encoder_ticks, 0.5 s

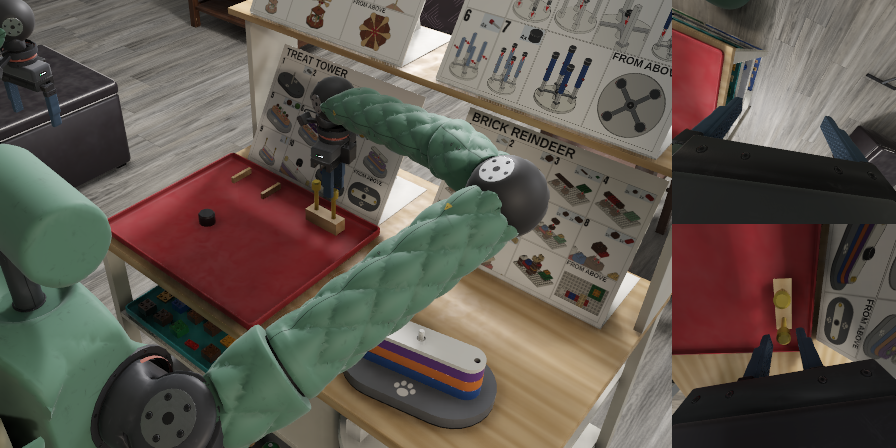R joints 119 31 -111 102 -67 80 -27, 749 -59 118, 0 0 -100, 100 2 0, 34. L joints 122 87 -92 119 107 -115 36, 517 552 226, 0 0 -100, 0 100 0, 110. Torso joints 453. Camera -339 -710 989, 68 40 -61, 52 -86 1
3398,2404,785,3212,1281,2961,1743,34,3440,3038,1001,3403,3265,737,2455,110,453

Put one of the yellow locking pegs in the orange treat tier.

3390,2404,783,3216,1273,2956,1747,9,3441,3039,1001,3403,3265,737,2454,110,453
